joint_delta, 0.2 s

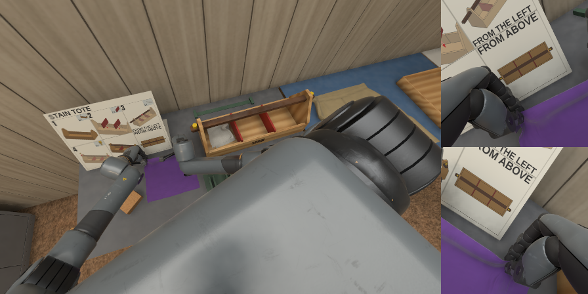R joints 12 15 -52 67 -20 -48 90, 519 -86 38, 2 12 -99, 95 -31 -2, 0, tips 17 36 122, 24 48 124, 6 44 123, -14 43 57. L joints 27 22 -61 62 19 -26 45, 570 71 46, -6 -14 -99, -95 31 2, 0, tips 18 -40 122, 24 -51 125, 6 -42 122, -14 -43 56. Torso joints 904. Base. Head -36 64. Camera 101 -37 837, 35 -26 -90, -58 -81 0

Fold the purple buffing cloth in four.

R505483495444468535535500t505533483i499483491m500486490r500500500 L499469503439485539498500t504469483i498523489m500512491r500500500 B500500500
